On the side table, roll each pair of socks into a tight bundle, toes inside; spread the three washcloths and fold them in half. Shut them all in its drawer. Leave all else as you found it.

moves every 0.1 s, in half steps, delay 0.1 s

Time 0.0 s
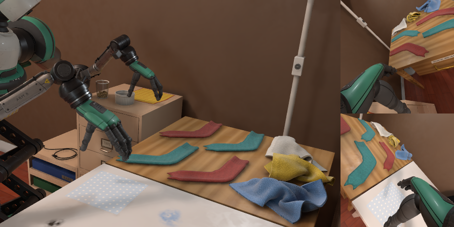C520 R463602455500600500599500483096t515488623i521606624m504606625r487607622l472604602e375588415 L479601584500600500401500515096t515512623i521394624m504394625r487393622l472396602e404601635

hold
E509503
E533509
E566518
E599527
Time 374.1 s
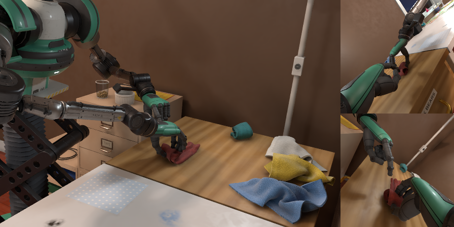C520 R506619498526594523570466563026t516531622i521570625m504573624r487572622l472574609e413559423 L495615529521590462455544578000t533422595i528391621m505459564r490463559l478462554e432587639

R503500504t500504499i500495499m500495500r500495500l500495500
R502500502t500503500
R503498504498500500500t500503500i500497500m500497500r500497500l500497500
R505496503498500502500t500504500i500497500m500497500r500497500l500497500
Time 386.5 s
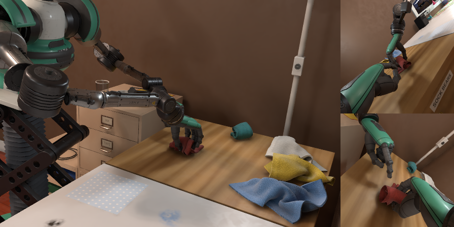C520 R517620509508599509568488573014t516536623i521565625m504565625r487562622l472564609e432559437 L508619541524590463451544575000t533422595i528391621m505459564r490463559l478462554e436578645

Rt500501500i500497500r500498500l500498500
Rt499500500r500498500
Rt500499501i500498500
Rl500499500
Rr500499500
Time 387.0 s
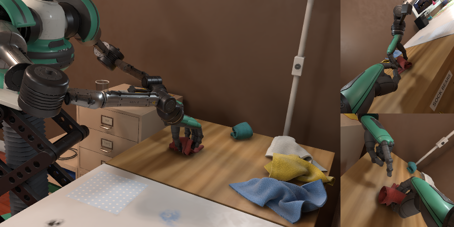C520 R517620509509599509568487573017t515532624i521564626m504564625r487559622l472561609e432559437 L508619541523590463451544576000t533422595i528391621m505459564r490463559l478462554e436578645

Rl500498500
Rr500499500
hold
Rt500501499
R500498502498500502500m500499500
R503498504490500510500t499500500r500501500l500502500
R508496507479500519500t500499500i500499499m500500501r500504500l500505500
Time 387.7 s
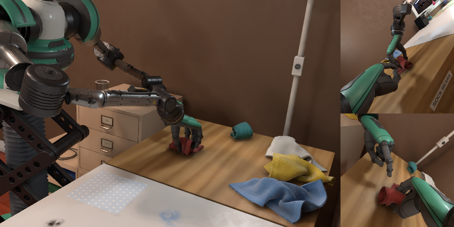C520 R517620509505600506568492573018t515531624i521564626m504564625r487559622l472560609e434558438 L508619541523590463451544576000t533422595i528391621m505459564r490463559l478462554e436578645

R510496508474500522500t500498500r500506500l500506500
R510496508474500522500i499500500
R508494509474500522500 L498500500
R508494509474500522500m500500499
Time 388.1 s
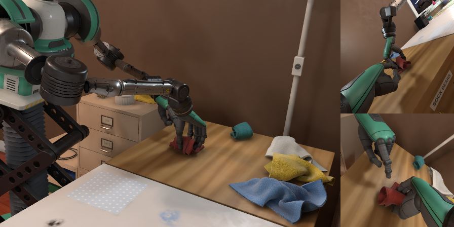C520 R519619510491599490567514573021t515529624i521565625m504564626r487564622l472566609e441555445 L508619541523590463451544576000t533422595i528391621m505459564r490463559l478462554e436578645

R508496509474502522500
R510496508474502522500
R510496510474500522500
R510496510474500524500
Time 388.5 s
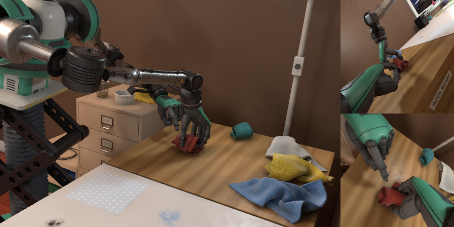C520 R520618511472591470562541567021t515529624i520565625m504564625r487565622l472566609e452550463 L508619541523590463451543576000t533422595i528391621m505459564r490463559l478462554e436578645

R510496508474500522500t500501500
R510496508476500521500
R508496507477500519500
R507496505482500514500
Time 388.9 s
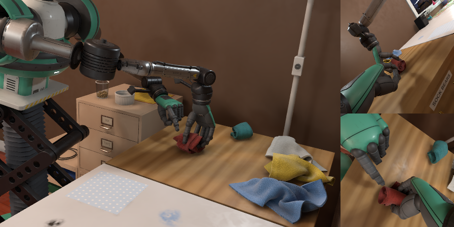C520 R521618513459580457554560559020t515529624i520565625m504564625r487565622l472566609e455548480 L508619541523590463451543576000t533422595i528391621m505459564r490463559l478462554e436578645

R502494502489500506500e485494622
R496496501
Rt499501500
hold
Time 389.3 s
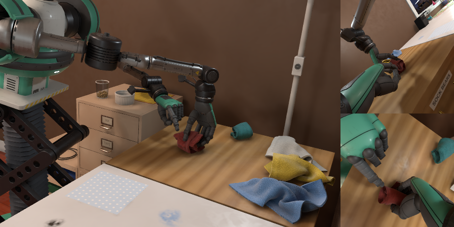C520 R521617513455575451551567555020t515529624i520565625m504564625r487565622l472566609e453547504 L508619541523590463451544576000t533422595i528391621m505459564r490463559l478462554e436578645

hold
Ri501500500
hold
R500500500500500500500
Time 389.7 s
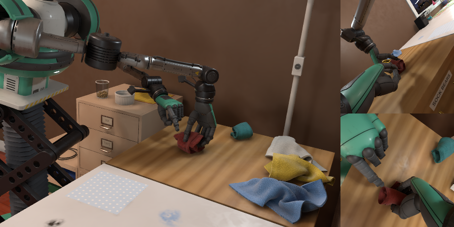C520 R521617513455575451551567555020t514530624i521565626m504564625r487565622l472566609e453547504 L508619541523590463451544575000t533422595i528391621m505459564r490463559l478462554e436578645

hold
R504500499502500498500t500499501i500501500m500502501r500502500l501502500e506502472
R504500501505500495500t501498501e516500421
R500498500509500492500t501497500i500502500m500503500r500503500l500503500
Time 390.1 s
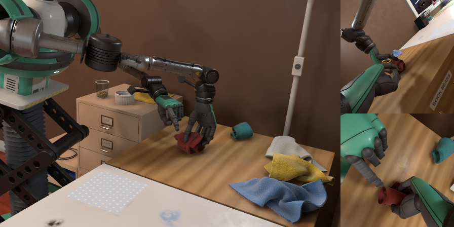C520 R522617513456576452552565555022t514529625i521566626m504565625r487566622l473567609e454547502 L508619542523590463451544575000t533422595i528391621m505459564r490463559l478462554e436578645

R494502499511500494500
R498496500512500491500t500497500i500502500m500502500r500502500l500503500
R500496502511500492500t500498500i500502500m500502500r500502500
R500498502511500492500t500497500i500503500m500503500r500503500l500503500
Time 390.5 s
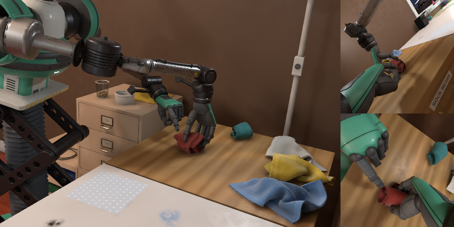C520 R522617514462582458556557560028t515525625i521568626m504568625r487569622l473571609e456547481 L508619541523590463451544576000t533422595i528391621m505459564r490463559l478462554e436578645

R501500504511500492500
R500498502511500492500t500497500i500503500m500503500r500503500l500503500
R502496502509500492500
R503498504509500492500t500497500i499503500m500502500r500503500l500503500
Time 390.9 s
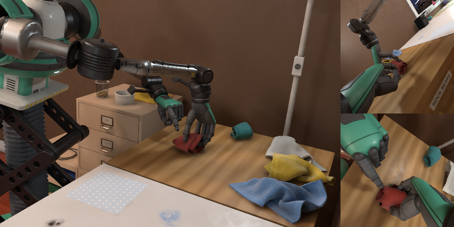C520 R522617514467587464559549564035t515522625i522572626m504572625r487572622l472574609e455547474 L508619541523590463451544576000t533422595i528391621m505459564r490463559l478462554e436578645

R503498505507500492500
R503498504507502494500t500497500i500502500m500502500r500502500l500503500
R503498504507500494500
R503498504509500494500t500498500i500502500m500503500r500502500l500502500
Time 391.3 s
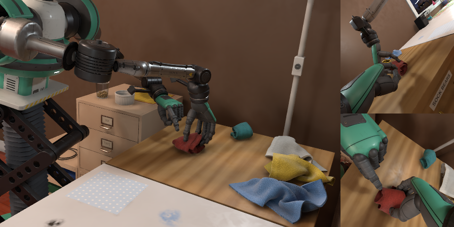C520 R523616516471590469562543566039t515520625i521574626m504573625r487574622l472577609e454548471 L508619541523590463451544576000t533422595i528391621m505459564r490463559l478462554e436578645

R503498504509500492500
R503498504509500492500t500497500i500503500m500503500r500503500l500503500
R503498504511500492500
R503498504512500489500t500497500i500503500m500503500r500503500l500503500
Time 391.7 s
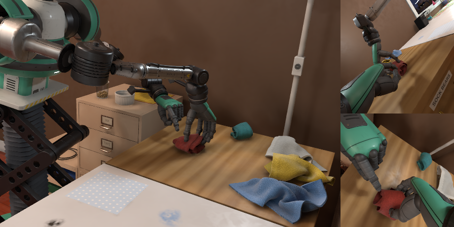C520 R524616517477594475564534569045t515517625i521577626m504577625r487577622l472580609e452549466 L508619541523590463451544576000t533422595i528391621m505459564r490463559l478462554e436578645

R500498502512500489500t500497500i500503500m500503500r500503500l500503500
R501496504512500489500t500497500i500503500m500503500r500503500l500503500
R503494505514500487500t500497500i500503500m500503500r500503500l500503500
R503496504510500490500
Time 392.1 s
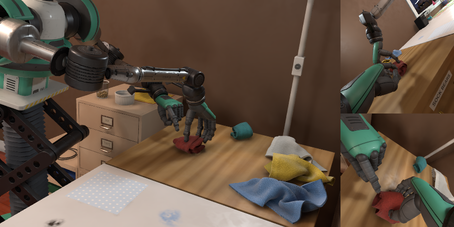C520 R525615518486598484567521571052t515513625i521580626m504581625r487581622l472583609e450551459 L508619541523590463451544576000t533422595i528391621m505459564r490463559l478462554e436578645

R500500500505500497500
hold
hold
R500498500
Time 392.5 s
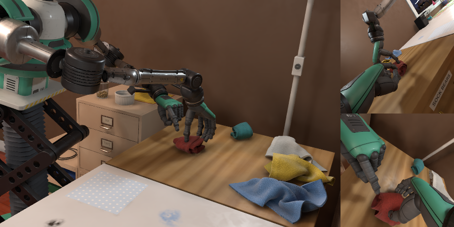C520 R526615518487598487567518572054t514512625i521581626m504582625r487582622l472584609e449551458 L508619541523590463451544576000t533422595i528391621m505459564r490463559l478462554e436578645

hold
hold
R500498500
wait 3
R500492500t501498500i500502500m500501500r500502500l500501500 L500496502
R498486500t501497500m500502500r500503500l500502500 L501492506
R498484500i500502500m500502500 L502490508
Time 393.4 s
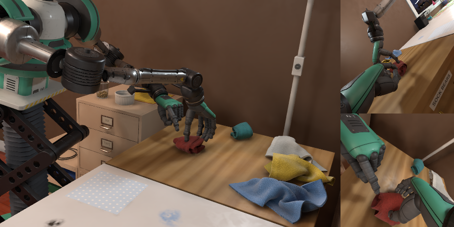C520 R526615518487598487567519572055t515512625i521582626m504582625r487582622l472585609e449551458 L508619541523590463451544576000t533422595i528391621m505459564r490463559l478462554e436578645

R500486498t500498500i500502500m500503500r500502500l500502500 L499490506
R500484498t500498500i500502500r500502500 L499490506
R500484498t500497500i500503500m500503500r500503500l501501500 L499490506
R500484500l501501500 L499490506
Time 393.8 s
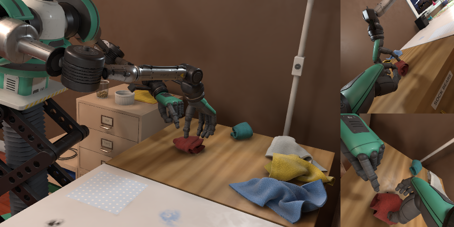C520 R525611518487598487567518572060t515509625i521584626m503585625r487585622l472587609e449550457 L508617543523590463451544576000t533422595i528391621m505459564r490463559l478462554e436576647

R500486498500502498500t500499500i500501500m501500500r501500500 L501490506
R496486480503512493500e490488469 L509488502504508501500
R494486460506524491500t500501500i500499500r500498500l500499500 L516486499509518502500
R494486450506530489500t500502500m500499500 L520484496509522502500
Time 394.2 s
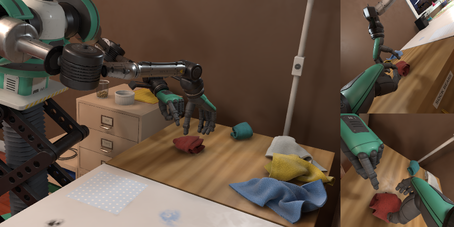C520 R525608516489599487570517569064t515507625i521586626m504586625r488587622l473588609e448548454 L508615544522590464453543577000t533422595i528391621m505459564r490463559l478462554e438573648

R494488452506530489500t500507500i500497500m500498500r500498500l500498500 L519484494509522502500
R494488454506530489500t500498500i500501500m499500500 L519482494509522502500
R494486454508528488500t500503500i500498500m500498500r500498500 L519482494509522502500
R492486453506528489500t500500499 L517484494509522502500
